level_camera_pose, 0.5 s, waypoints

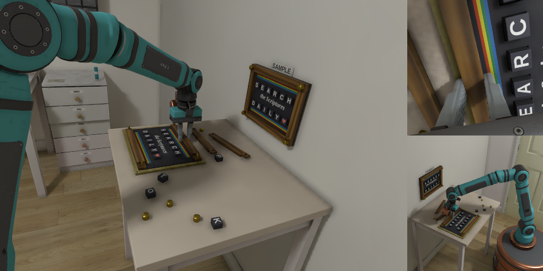R -34 439 846, 0 100 0, -92 0 -40, 24. Camera 1246, 4 45 89, 100 -9 0
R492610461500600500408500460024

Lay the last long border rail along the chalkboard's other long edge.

R492610461500600500408500461036
